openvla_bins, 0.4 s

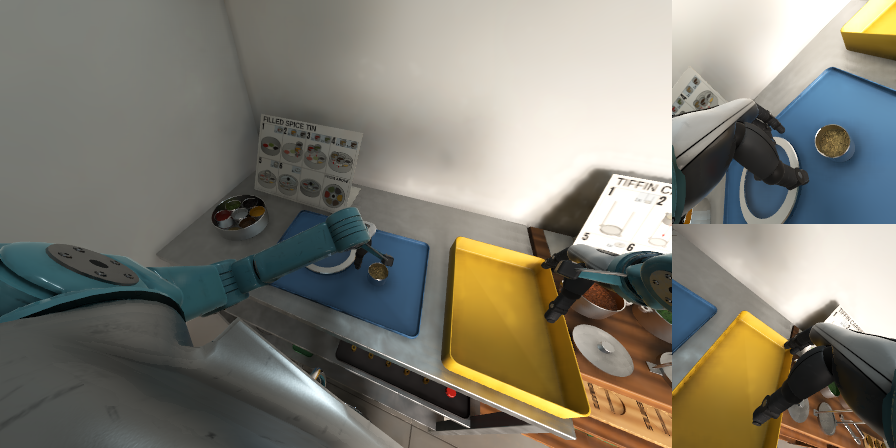R 394 117 409, 0 69 72, 54 -61 58, 96, tips 15 -12 123, 21 106 124, 4 106 125. L 74 79 618, 0 69 72, -37 67 -64, 47, tips 15 -5 124, 15 -89 126, 6 -44 74. Base. Head 33 46. Camera 601, 0 -69 -72

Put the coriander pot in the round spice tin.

128 128 128 128 128 128 255 128 128 128 128 128 128 128 128 128 158 148 130 128 136 137 123 128 128 128 128 128 128 128 128 128 128 128 128 128 128
